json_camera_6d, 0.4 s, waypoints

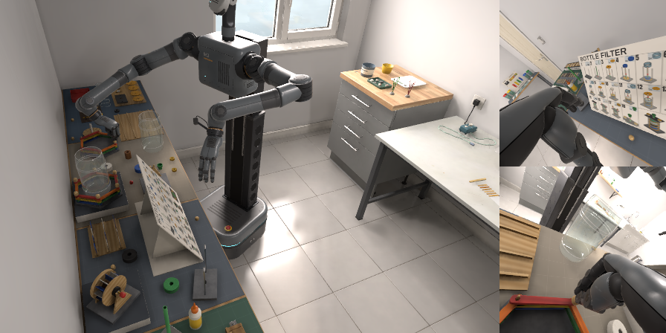R -717 -154 1883, -1 80 60, 99 9 -11, 0, tips 16 43 123, 24 52 125, 6 49 123, -13 40 62. L -167 11 1409, -5 80 60, 16 -59 79, 96, tips 17 13 122, 29 -106 123, 6 -107 125, -18 -107 121. Base. Camera 1143, 6 -79 -61
{"right": {"position": [-0.717, -0.154, 1.883], "rotation": [0.139, -0.591, 0.794, 0.990, 0.091, -0.106], "gripper": 0.000, "thumb": [0.016, 0.043, 0.123], "index": [0.024, 0.052, 0.125], "middle": [0.006, 0.049, 0.123], "ring": [-0.013, 0.040, 0.062]}, "left": {"position": [-0.167, 0.011, 1.409], "rotation": [-0.986, -0.136, 0.099, 0.161, -0.591, 0.791], "gripper": 0.096, "thumb": [0.017, 0.013, 0.122], "index": [0.029, -0.106, 0.123], "middle": [0.006, -0.107, 0.125], "ring": [-0.018, -0.107, 0.121]}, "base": [0.000, 0.000, 0.000]}

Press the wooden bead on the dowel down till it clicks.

{"right": {"position": [-0.720, -0.151, 1.885], "rotation": [0.140, -0.589, 0.795, 0.990, 0.094, -0.105], "gripper": 0.000, "thumb": [0.019, 0.057, 0.117], "index": [0.023, 0.044, 0.121], "middle": [0.006, 0.043, 0.120], "ring": [-0.013, 0.041, 0.060]}, "left": {"position": [-0.169, 0.011, 1.409], "rotation": [-0.986, -0.135, 0.100, 0.161, -0.592, 0.790], "gripper": 0.096, "thumb": [0.017, 0.013, 0.122], "index": [0.029, -0.106, 0.123], "middle": [0.006, -0.107, 0.125], "ring": [-0.018, -0.107, 0.121]}, "base": [0.000, 0.000, 0.000]}
